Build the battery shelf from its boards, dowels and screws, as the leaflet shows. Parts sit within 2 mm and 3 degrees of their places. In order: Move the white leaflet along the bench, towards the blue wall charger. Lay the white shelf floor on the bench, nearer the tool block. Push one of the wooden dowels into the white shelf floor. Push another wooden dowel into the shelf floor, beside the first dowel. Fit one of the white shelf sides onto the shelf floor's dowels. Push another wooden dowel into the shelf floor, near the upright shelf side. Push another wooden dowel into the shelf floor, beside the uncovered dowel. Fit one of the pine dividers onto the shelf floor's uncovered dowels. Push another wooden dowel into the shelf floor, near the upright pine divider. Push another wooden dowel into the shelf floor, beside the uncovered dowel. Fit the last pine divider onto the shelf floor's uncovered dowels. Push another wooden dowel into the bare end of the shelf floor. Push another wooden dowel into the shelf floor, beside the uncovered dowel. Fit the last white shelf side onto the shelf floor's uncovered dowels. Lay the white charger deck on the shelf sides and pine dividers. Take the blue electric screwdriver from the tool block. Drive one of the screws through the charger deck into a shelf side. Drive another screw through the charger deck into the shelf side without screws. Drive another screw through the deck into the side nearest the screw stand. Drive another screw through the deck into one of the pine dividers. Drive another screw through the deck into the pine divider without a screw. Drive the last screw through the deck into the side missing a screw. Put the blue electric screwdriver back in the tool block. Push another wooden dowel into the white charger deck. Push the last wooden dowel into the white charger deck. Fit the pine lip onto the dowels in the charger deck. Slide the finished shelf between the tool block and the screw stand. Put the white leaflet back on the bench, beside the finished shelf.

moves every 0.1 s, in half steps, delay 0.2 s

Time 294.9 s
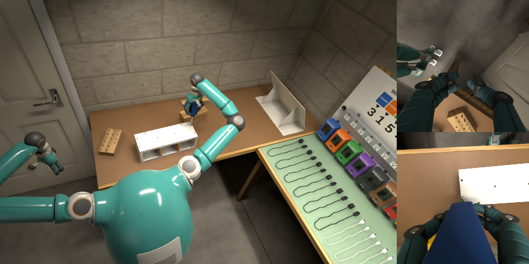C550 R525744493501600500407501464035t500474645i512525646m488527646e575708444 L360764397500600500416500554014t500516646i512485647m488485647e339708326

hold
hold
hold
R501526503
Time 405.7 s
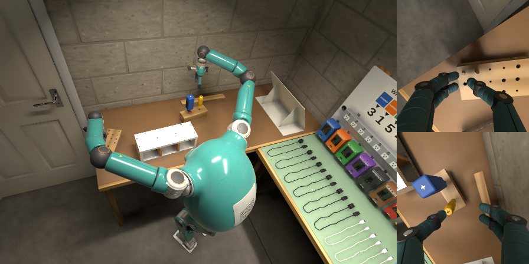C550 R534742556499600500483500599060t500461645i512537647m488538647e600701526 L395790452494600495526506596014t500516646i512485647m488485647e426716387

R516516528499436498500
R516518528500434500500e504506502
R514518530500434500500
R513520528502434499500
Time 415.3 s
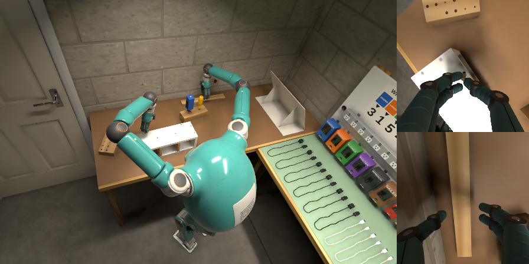C550 R550791587500600500532500405060t500461645i512537647m488538647e600723533 L457768473487599493525510596000t500510645i512491647m488493646e442696408

L500510500
L500506500
L500502500
hold
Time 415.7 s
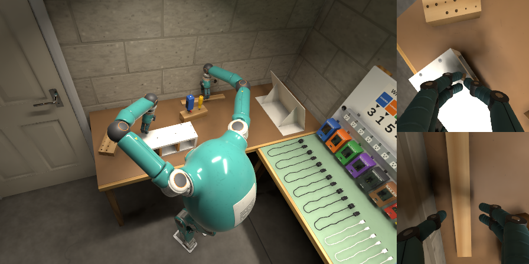C550 R550791587500600500532500405060t500461645i512537647m488538647e600723533 L457770472486599492525511596000t500510645i512491647m488493646e442696408

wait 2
L500504500
L500506500t500499500
Li500501500
Lt500501500i500499500m500499500
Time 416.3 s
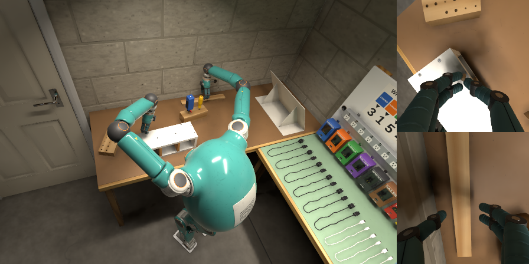C550 R550791587500600500532500405060t500461645i512537647m488538647e600723533 L458771473486599492525511596000t500509645i512491647m488493646e442697408

Lt500502500i500498500m500497500
Lt500504500i500496500m500496500
Lt500505500i500495500m500495500
Lt500505500i500495499m500494500
L500500500t500503500
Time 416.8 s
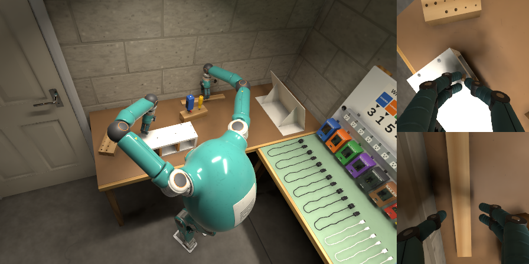C550 R550791587500600500532500405060t500461645i512537647m488538647e600723533 L458771472486599492525511596005t500512645i512489647m488491646e442697408

hold
Lm500498501
L500498500
L500482500
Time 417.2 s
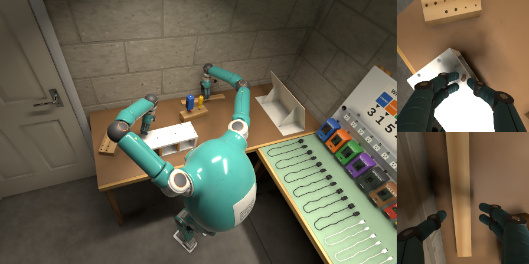C550 R550791587500600500532500405060t500461645i512537647m488538647e600723533 L458771472486599492525511596014t500516645i512485646m488486646e442697408

L499468498502500499500
L492468491507500489500
L487480482510500481500
L486496480510500481500
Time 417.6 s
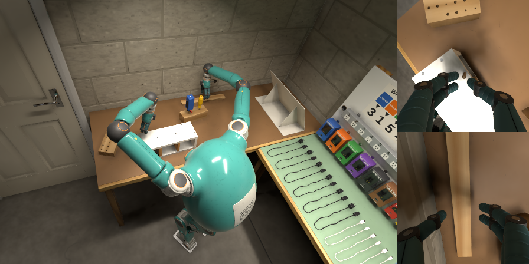C550 R550791587500600500532500405060t500461645i512537647m488538647e600723533 L457766472489599495525508596014t500516645i512485646m488485647e441695405

L488508486507500486500
L494516492504500492500
L499518498
L500520500
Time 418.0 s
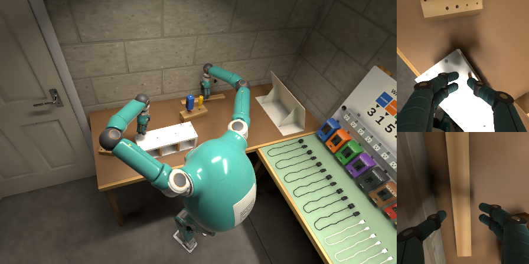C550 R550791587500600500532500405060t500461645i512537647m488538647e600723533 L455767469500600500526500597014t500516645i512485646m488485647e436698398

L502524499
L500528497
L500530497t500502502
L499526496t500503502
